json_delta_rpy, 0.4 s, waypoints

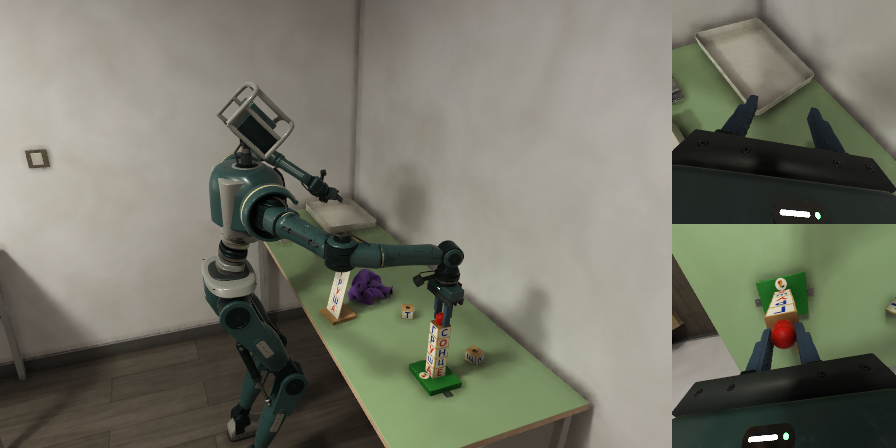R 450 -600 219, 0 0 -100, -2 100 0, 31. L 524 435 226, 62 53 -57, 66 -75 1, 70. Base. Camera -297 -1579 1013, 35 85 -39, 93 -38 2

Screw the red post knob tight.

{"right": {"position": {"x": -1.2, "y": -1.9, "z": 2.0}, "rotation": {"roll": 0.0, "pitch": 0.0, "yaw": 24.5}, "grip": 0.37}, "left": {"position": {"x": -0.3, "y": 0.0, "z": 0.3}}}
